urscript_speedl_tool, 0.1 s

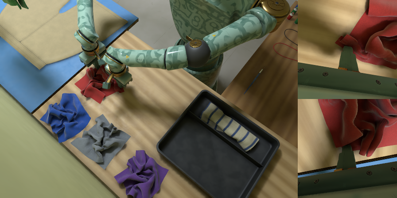R -227 919 579, 1 100 -2, -65 -1 -76, 0. L -113 918 482, 0 100 0, -76 0 65, 0. Base. Camera 933, 1 91 41, 100 -1 0

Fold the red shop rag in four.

speedl(in_tool([0.024, -0.065, -0.024, 0.00, 0.00, 0.00]), a=5) # right
rq_move(255) # right
speedl(in_tool([-0.069, -0.037, 0.000, 0.00, 0.00, 0.00]), a=5) # left
rq_move(253) # left
set_base([0.000, 0.000, 0.00])
